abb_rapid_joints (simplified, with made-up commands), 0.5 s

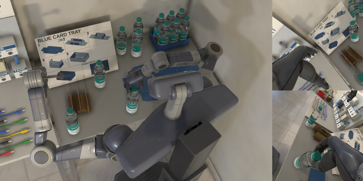R joints 54 85 -77 127 86 -67 12, 352 -70 208, 0 0 -100, 48 88 0, 23, tips 15 24 124, 24 62 126, 6 61 125, -10 40 60, -21 40 55. L joints 57 88 -46 83 82 -96 -3, 528 310 353, 0 0 -100, -91 42 0, 96, tips 15 12 123, 21 -106 124, 4 -106 125, -13 -107 122, -28 -104 102. Torso joints 539. Base. Camera -351 547 1635, 41 -37 -84, -59 -81 7
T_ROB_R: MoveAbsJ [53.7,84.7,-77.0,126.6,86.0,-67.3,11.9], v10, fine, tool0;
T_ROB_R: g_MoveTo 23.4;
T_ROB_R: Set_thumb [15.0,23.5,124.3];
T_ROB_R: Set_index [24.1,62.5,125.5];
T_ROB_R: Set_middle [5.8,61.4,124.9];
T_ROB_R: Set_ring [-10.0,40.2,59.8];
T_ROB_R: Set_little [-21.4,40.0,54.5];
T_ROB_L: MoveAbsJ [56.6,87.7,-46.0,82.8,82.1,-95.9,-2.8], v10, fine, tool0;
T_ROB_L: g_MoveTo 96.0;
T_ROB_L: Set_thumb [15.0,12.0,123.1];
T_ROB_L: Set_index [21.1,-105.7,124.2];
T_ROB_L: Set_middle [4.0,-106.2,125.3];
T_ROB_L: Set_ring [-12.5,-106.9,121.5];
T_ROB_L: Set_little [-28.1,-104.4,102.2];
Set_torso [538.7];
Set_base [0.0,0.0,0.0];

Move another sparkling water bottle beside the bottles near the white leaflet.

T_ROB_R: MoveAbsJ [54.5,88.4,-71.5,120.9,90.1,-70.7,13.2], v150, fine, tool0;
T_ROB_R: g_MoveTo 8.3;
T_ROB_R: Set_thumb [16.5,41.9,119.8];
T_ROB_R: Set_index [22.5,51.9,122.3];
T_ROB_R: Set_middle [5.8,52.7,121.4];
T_ROB_R: Set_ring [-10.0,41.6,56.3];
T_ROB_R: Set_little [-21.7,41.6,51.2];
T_ROB_L: MoveAbsJ [56.6,87.9,-45.9,82.7,82.2,-96.0,-2.8], v10, fine, tool0;
Set_torso [537.3];
